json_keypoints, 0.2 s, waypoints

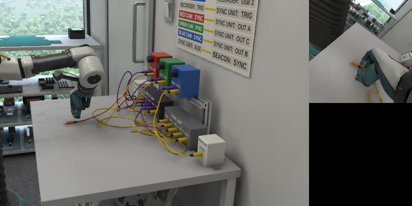R 364 -496 29, -13 2 -99, 16 99 0, 6, tips 17 32 106, 18 63 108, 6 44 74, -10 41 66, -21 39 60. Base. Camera -37 -1670 494, 50 81 -31, 85 -52 3
{"arm": {"points": [380.0, -498.2, 148.4, 361.9, -508.7, 29.5, 366.2, -482.7, 29.5], "thumb": [17.2, 31.7, 106.1], "index": [18.0, 62.5, 107.6], "middle": [6.1, 43.7, 74.4], "ring": [-9.7, 40.7, 65.8], "little": [-21.4, 39.0, 59.6]}, "base": [0.0, 0.0, 0.000]}

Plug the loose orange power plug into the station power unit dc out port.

{"arm": {"points": [383.3, -493.2, 140.0, 365.1, -503.8, 21.1, 369.4, -477.7, 21.1], "thumb": [17.3, 31.6, 106.2], "index": [17.2, 62.4, 107.5], "middle": [6.5, 43.1, 73.9], "ring": [-9.8, 40.9, 65.2], "little": [-21.2, 39.1, 60.1]}, "base": [0.1, 0.0, 0.000]}
